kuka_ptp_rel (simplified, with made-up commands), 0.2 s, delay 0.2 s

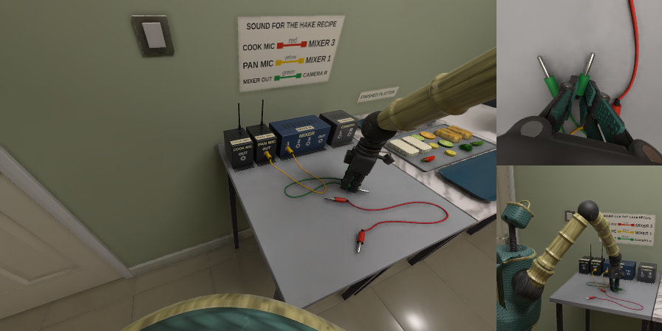R joints 146 11 16 112 -28 -40 127, 687 -157 22, 0 0 -100, -99 12 0, 14. Torso joints 630. Camera 130 28 504, 72 26 -65, 34 -94 0

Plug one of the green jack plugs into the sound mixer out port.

PTP_REL {A1 -0.39, A2 3.96, A3 3.88, A4 -1.96, A5 -4.43, A6 -4.83, A7 -11.59}
GRIP(0.3)
